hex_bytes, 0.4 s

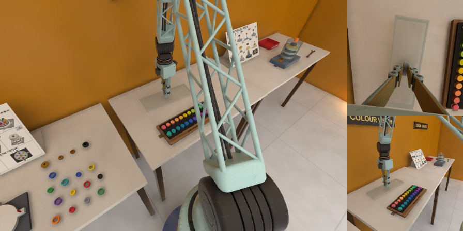R -50 729 835, 0 100 0, 49 0 -87, 15. Camera 1645, 0 76 65, 100 0 0

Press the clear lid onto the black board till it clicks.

82B9EA5FF7F67FA7D5FFF
